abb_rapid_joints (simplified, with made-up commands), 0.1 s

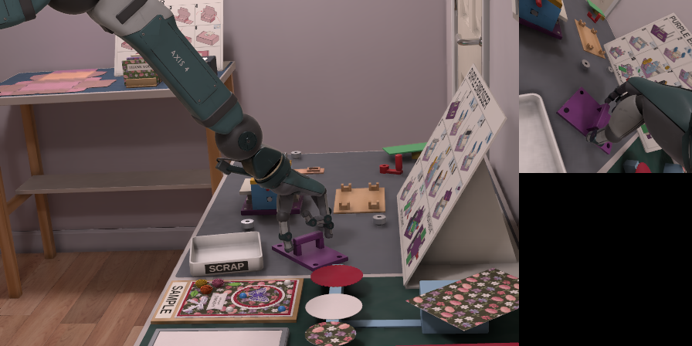R joints 60 72 74 -4 -9, 405 -589 32, -7 -8 -99, 60 -80 2, 45, tips 15 5 125, 15 88 125, 7 44 74. Torso joints 755. Base. Camera -987 -666 591, 95 10 -30, 8 -99 -8
MoveAbsJ [60.5,71.6,74.1,-4.3,-9.2], v10, fine, tool0;
g_MoveTo 45.3;
Set_thumb [15.2,5.4,124.5];
Set_index [14.9,88.0,125.4];
Set_middle [6.5,43.5,73.8];
Set_torso [754.7];
Set_base [0.0,0.0,0.0];

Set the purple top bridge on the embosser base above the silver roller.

MoveAbsJ [60.5,71.6,74.0,-4.3,-9.2], v10, fine, tool0;
g_MoveTo 41.3;
Set_thumb [15.2,10.4,124.5];
Set_index [14.9,83.0,125.4];
Set_middle [6.5,43.5,73.3];
Set_base [-0.2,0.0,0.0];
